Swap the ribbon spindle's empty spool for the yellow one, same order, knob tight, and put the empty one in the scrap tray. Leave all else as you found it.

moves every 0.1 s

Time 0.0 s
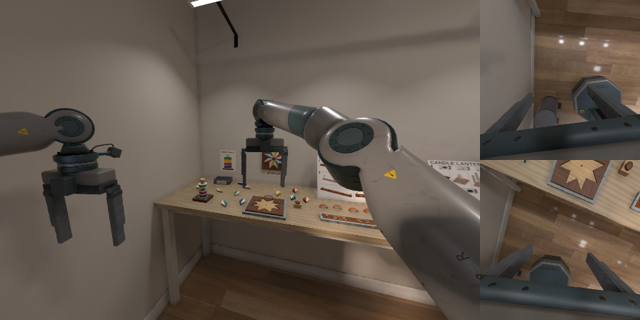C510 R521549393500600500600500493128e550509317 L411564336500600500600500493128e355515275 E504510

R501499498 L501499499
R501498498 L501498499
R501495498e497499502 L501494499e501496502
R501491498e498493502 L501489499e501491502
R501485498e499487502 L501484499e501485502
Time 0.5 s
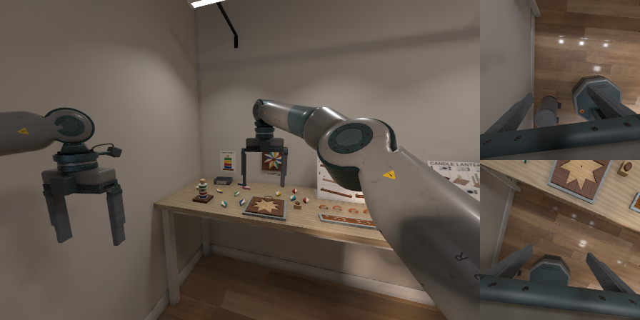C510 R521549393500600500600500493128e549509317 L411564336500600500600500493128e355515275 E504510

R501479498e498483502 L501479498e501480501
R501474498e497479502 L501474498e501475501
R501470498e494477502 L501469499e501472501
R502466498e490478503 L501465499e502470502
R501464498e489479503 L501464499e502470502
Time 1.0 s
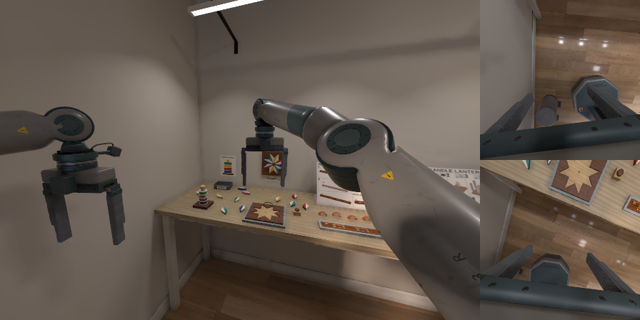C510 R521548393500600500600500493128e549510317 L411563336500600500600500493128e355516275 E504510

R501467497e492478503 L501467499e502470502
R501471497e496477502 L501470499e501472502
R502473498e497477502 L501471499e501473502
R502472498e497477502 L501471499e501472502
R502471498e496477502 L501471499e501472501
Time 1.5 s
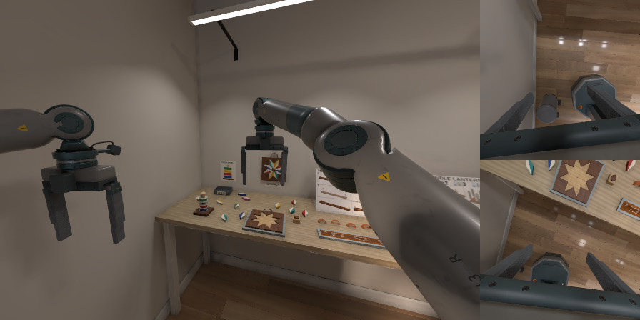C510 R521548393500600500600500493128e548511317 L411563336500600500600500493128e355516275 E504510

R501471497e495477502 L501470498e501472501
R502472497e496477502 L501471498e501473502
R501474498e497477502 L501473499e501474502
R502473498e498476502 L501472499e501473502
R501472498e497476502 L501471499e501472502
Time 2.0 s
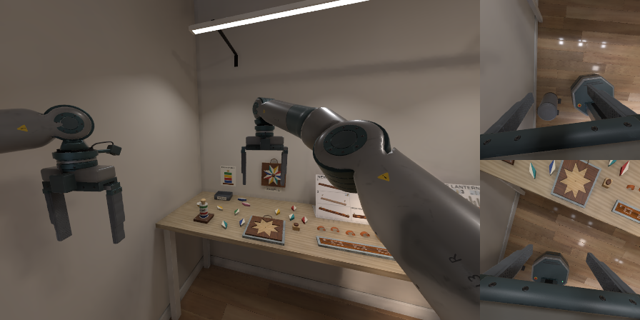C510 R521548393500600500600500493128e548511317 L411563336500600500600500493128e355516275 E504510

R502471497e497476502 L501470499e501472502
R501471497e495477502 L501470498e501472502
R502472497e496477502 L501471498e501473502
R501472498e496477502 L501471499e501473502
R501472497e496477502 L501471499e501472502
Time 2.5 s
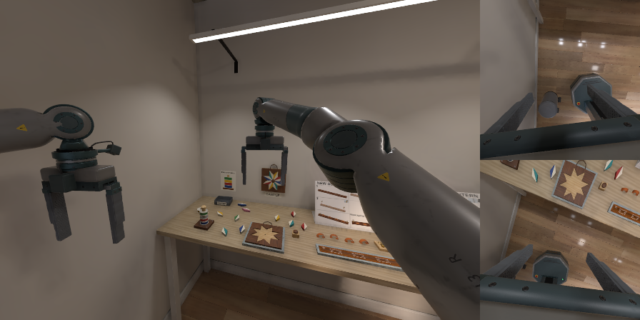C510 R521547393500600500600500493128e548511317 L411563336500600500600500493128e355516275 E504510

R501472497e497477502 L501472499e501473502
R502473497e497477502 L501472498e501473502
R502474497e498477502 L501473498e501473502
R502474498e497477502 L501473499e501474502
R502473497e497477502 L501472499e501473502
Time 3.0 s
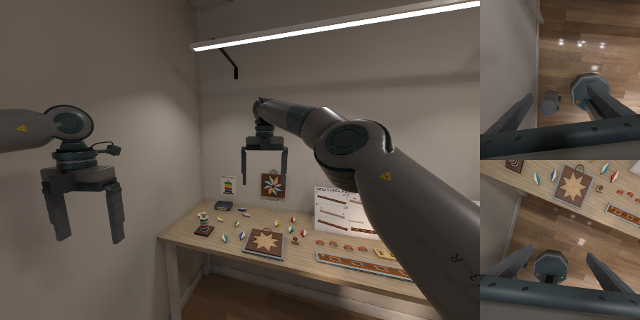C510 R521548393500600500600500493128e548510317 L411563336500600500600500493128e355516275 E504510

R502473497e497477502 L501473499e501474502
R501476497e500476502 L501475498e500475502
R501481497e503477501 L502480498e500478502
R501487497e501484502 L502486499e500484502
R502493497 L501492499
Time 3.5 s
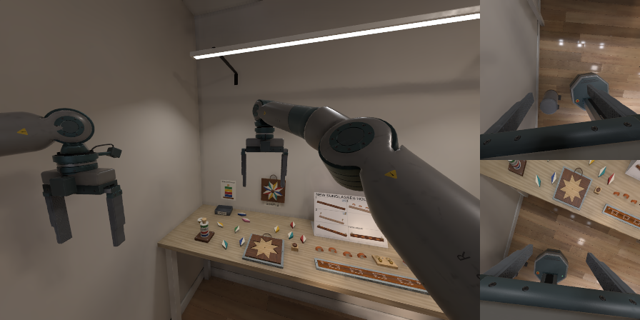C510 R521549393500600500600500493128e550509316 L411565336500600500600500493128e355516275 E504510

L501496499
R501498498
hold
hold
hold
hold
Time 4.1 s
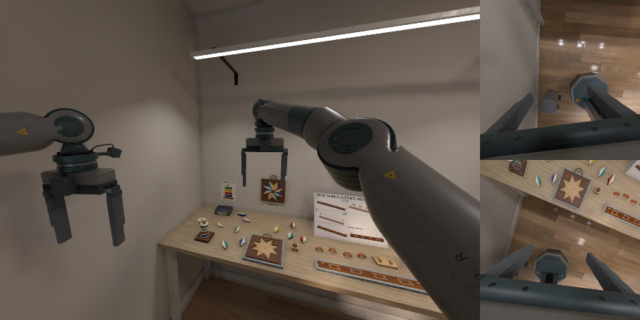C510 R521549393500600500600500493128e549509316 L411564336500600500600500493128e355515275 E504510

hold
B503500499
B508500497
B513501495
B517501493
B521501491
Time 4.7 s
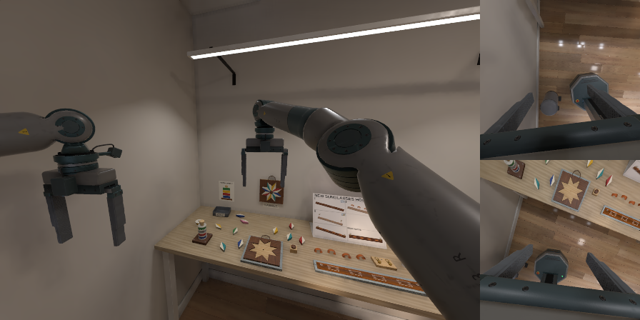C510 R521549393500600500600500493128e549509317 L411564337500600500600500493128e355515276 E504510

B526501490
B530501489
B534501487
B538501485
B541502483
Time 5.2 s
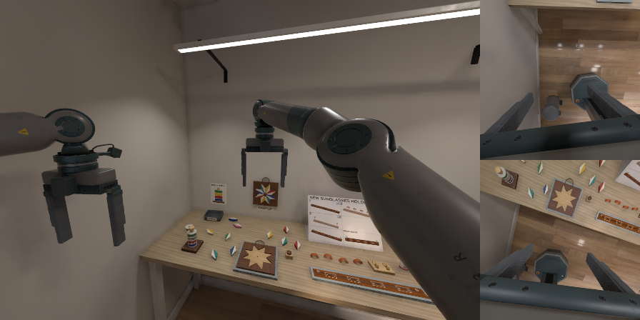C510 R521549393500600500600500493128e549509317 L411564337500600500600500493128e355515275 E504510

B544502482
B548502481
B551501481
B553501479
B555502478
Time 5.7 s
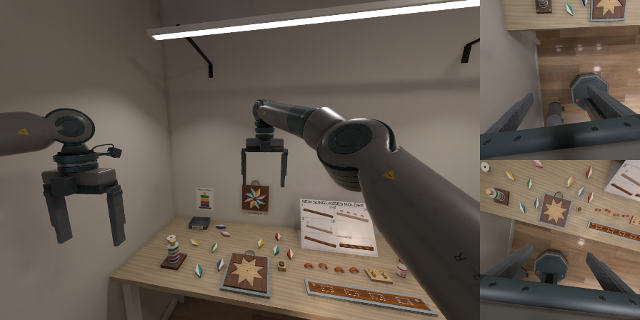C510 R521549393500600500600500493128e551509319 L411564336500600500600500493128e356515279 E504510

B557502477
B558502477
B559501477
B560502477
B560502476
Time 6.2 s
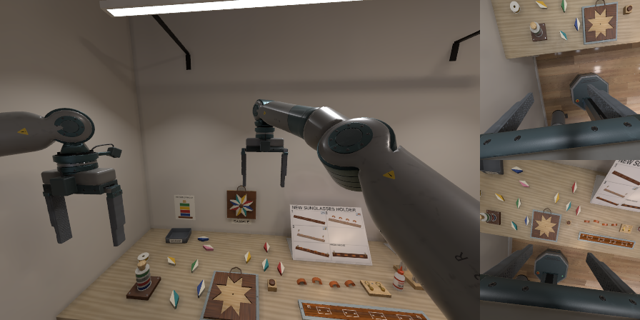C510 R521549393500600500600500493128e550509317 L411564336500600500600500493128e355515275 E504510

B560502476
B560501476
B559501477
B558502477
B557502478
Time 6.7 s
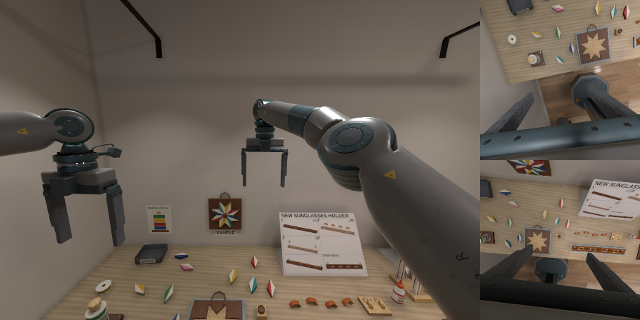C510 R521549393500600500600500493128e549509316 L411564336500600500600500493128e355515274 E504510

B555502478
B553501479
B550502480
B548502481
B544502482
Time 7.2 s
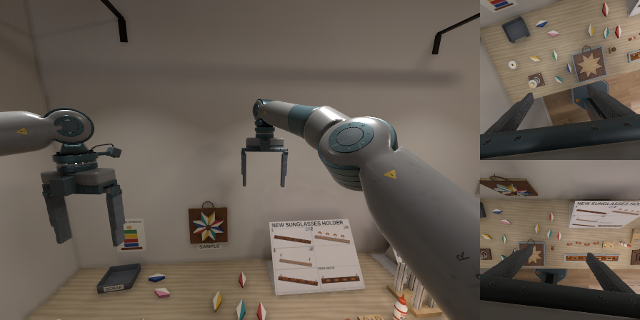C510 R521549392500600500600500493128e549508316 L411564336500600500600500493128e355515274 E504510

B541501484
B538501485
B534501487
B530501488
B526501490
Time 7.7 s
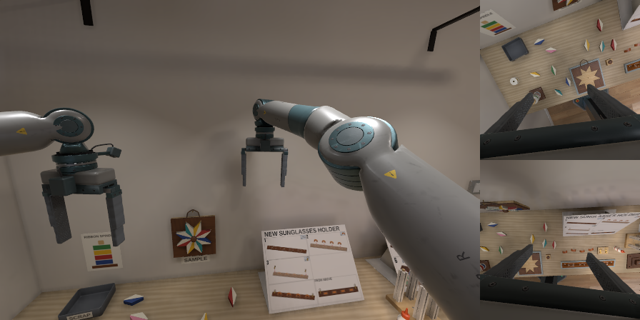C510 R521549392500600500600500493128e550508316 L411564336500600500600500493128e355515274 E504510

B521501491
B516501493
B512501495
B508500497
hold
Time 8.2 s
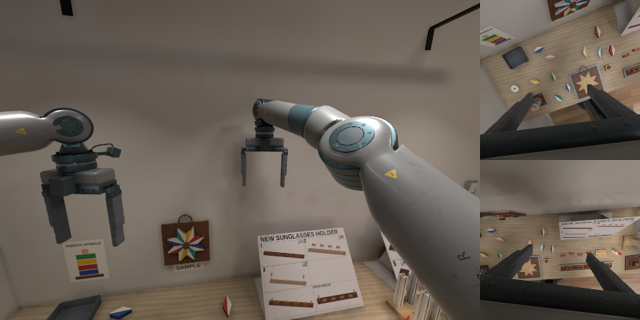C510 R521549392500600500600500493128e550508316 L411564336500600500600500493128e355515274 E504510

hold
hold
hold
hold
hold
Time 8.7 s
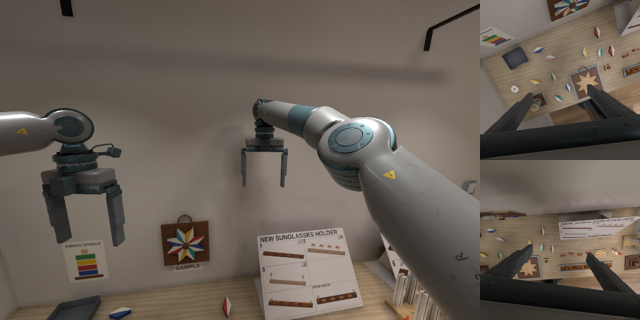C510 R521549393500600500600500493128e549509317 L411564336500600500600500493128e355515275 E504510

hold
hold
hold
E502501
E517511
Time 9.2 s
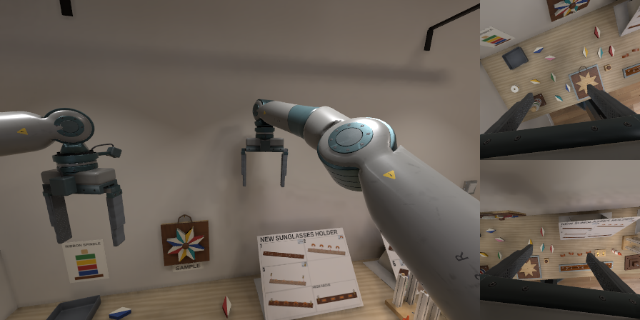C510 R521549393500600500600500493128e549509316 L411564336500600500600500493128e355515275 E504510

E545529
E579552
E611573
R501500497 E633587
E640592
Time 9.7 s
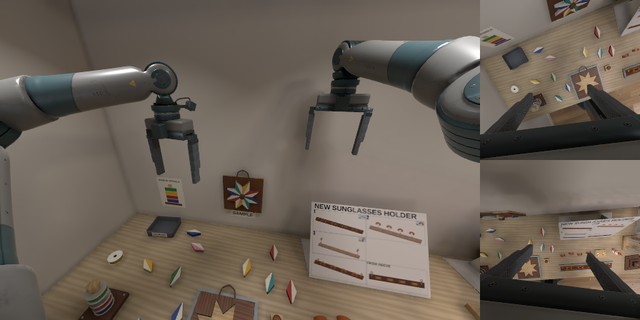C525 R585543371500600500589500454128e581503290 L461558363500600500589500454128e385509328 E527525

E633587
E611572
E577550
hold
hold
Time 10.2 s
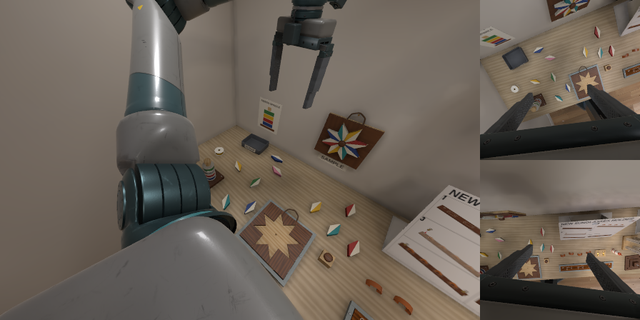C546 R647535309500600500553500415128e601495242 L536551366500600500553500415128e454501376 E558545

hold
hold
hold
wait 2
L497502499500497500500
L492506500500492500500
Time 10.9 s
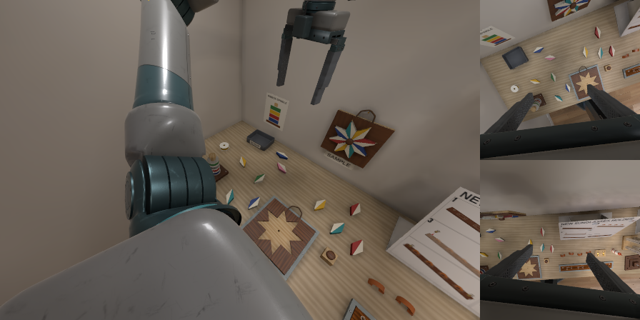C546 R648535306500600500551500414128e601495240 L539551366500600500552500415128e457501377 E560546

L484513503500483500500e489519508
L476520506500475500500e482527510
L467530509500465500500e473539512
L459537511500456500500e466548511
L453542512500449500500e460556509
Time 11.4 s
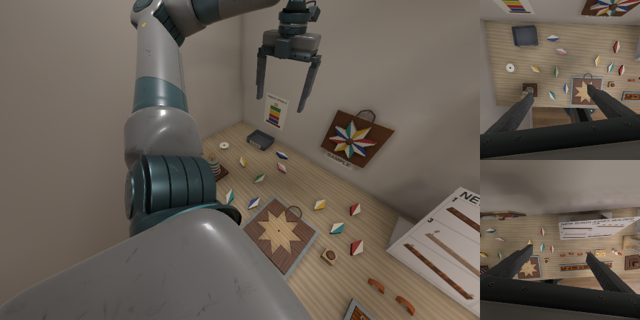C546 R648535306500600500551500414128e601495240 L527562369500600500585500447128e447514380 E560546

L451545513500446500500e459564507
L449546513500444501500
L449547513500443501500
L449547513500443501500
L448548513500443501500
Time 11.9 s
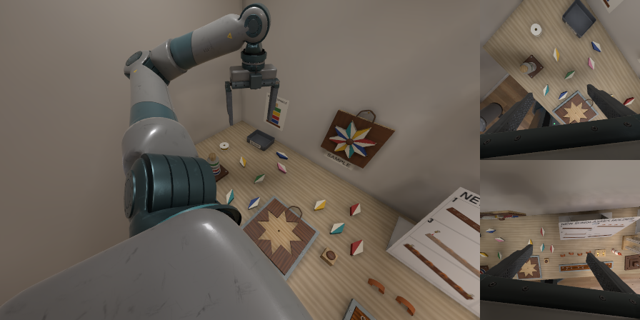C546 R648535306500600500551500414128e602495240 L506582376500600500597500526128e428542381 E560546

L448548514500443501500
L448548514500443501500e456557473
L448547514501444501500e454548467
L448546514501444501500e455542463
L449544513501445501500e460540462
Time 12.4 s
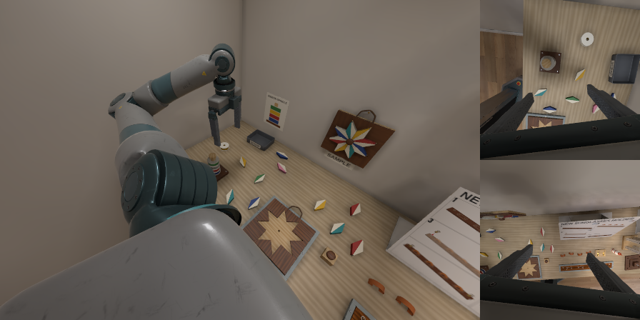C546 R649535306500600500551500414128e602495240 L484603382500600499546500589128e409567369 E560546

L453542512501449501500e462528462
L460537510501455501500e466512466
L466531509500463501500e469496471
L475522506501473500500e478491479
L482514504501482500500e485490486
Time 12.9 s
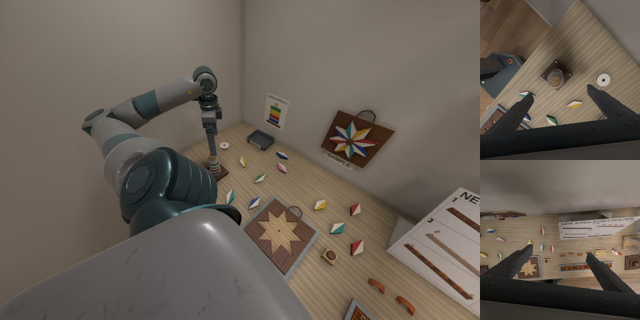C546 R649535306500600500551500414128e602495240 L469617386500600499489501599128e395573354 E560546

L491507501501490500500
L496502500
hold
hold
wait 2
L499498498
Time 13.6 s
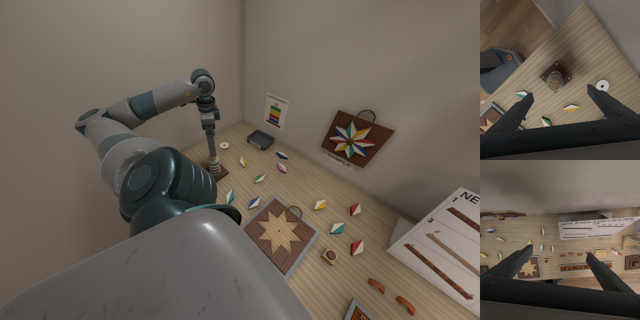C546 R649535306500600500551500414128e602495240 L468619387500600500483500599128e393572352 E560546

L499497497
hold
hold
hold
L500504497500500500460
L499511494500500500460e496494497
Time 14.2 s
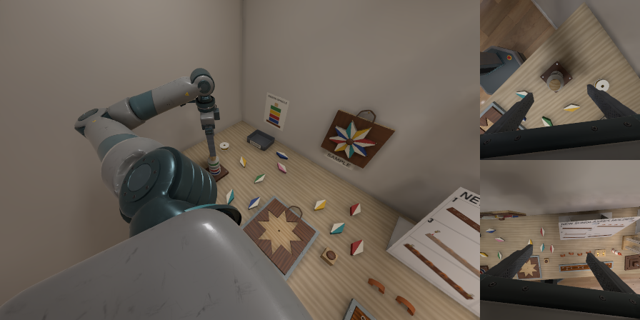C546 R649535306500600500551500414128e602495240 L468619387500600500483500599121e392572352 E560546

L497523491500500500460e492491493
L496531488500500500461
L496533489
L497529491
L498522495
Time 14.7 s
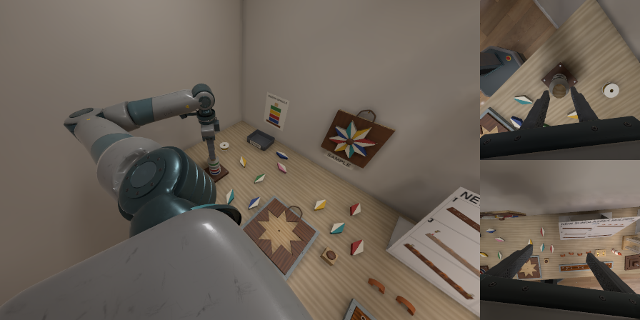C546 R649535306500600500551500414128e602495241 L467630383500600500483500599051e389569349 E560546

L499517497e499503498
L500510498
hold
hold
hold
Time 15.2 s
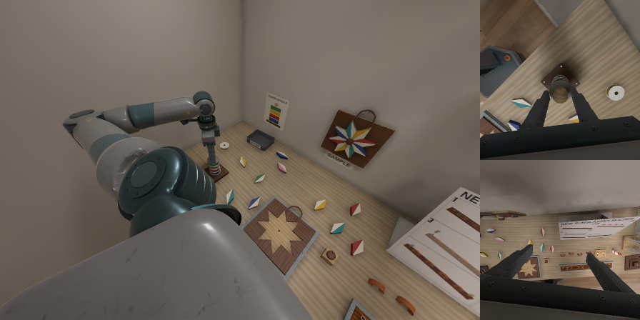C546 R649535306500600500551500414128e602495240 L466635382500600500483500599051e389570348 E560546

L499499499500500500460
L499499499500500500460
L499499499500500500460
L500499498500500500490
L500499498500496500490
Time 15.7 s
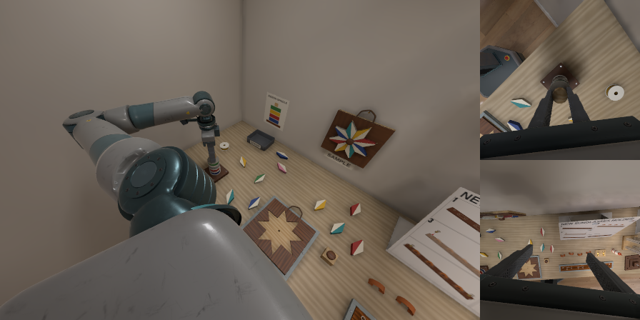C546 R649535306500600500551500414128e602495240 L466635383500600500483500599033e389570348 E560546

L500499498500477500490e501503501
L500499498500454500500
L500499498500437500500e502508500
L500499498500430500500
L500499498500429500500e503511500
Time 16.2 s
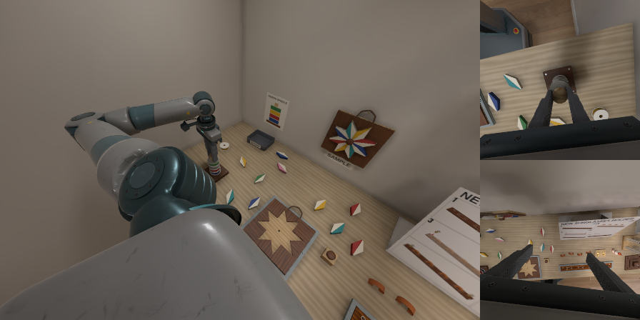C546 R649535306500600500551500414128e602495240 L466635383500600500437500578033e389572347 E560546

L500499498500428500500
L500499498500428500500e503511500
L500499498500428500500
L500499498500429500500e503510500
L499499498500429500500e503509500
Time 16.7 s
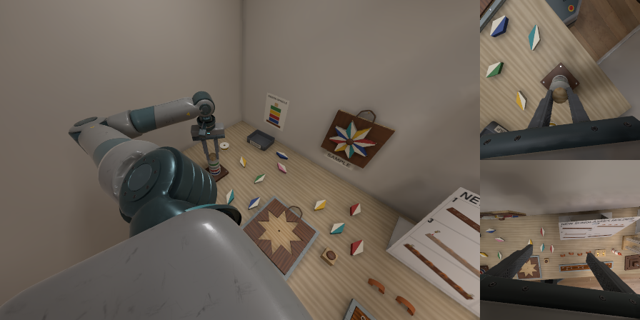C546 R649535306500600500551500414128e602495240 L466635383500600500403500474033e389576347 E560546

L499499498500429500500e504511500
L499499498500428500500e505509501
L499499498500428500500e505509501
L499499498500428500500e505509501
L499499498500437500500e505509501
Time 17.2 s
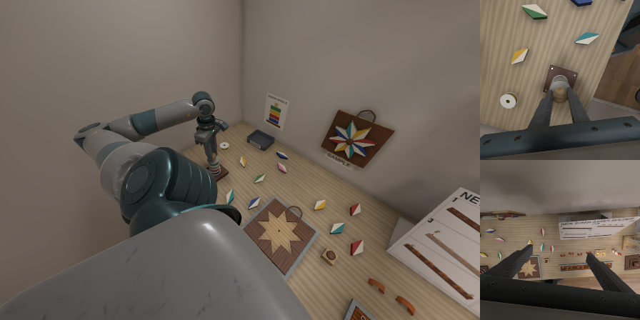C546 R649535306500600500551500414128e602495240 L466635383500600500474500403033e390580346 E560546

L499499498500459500500
hold
L499499498500494500500
hold
hold
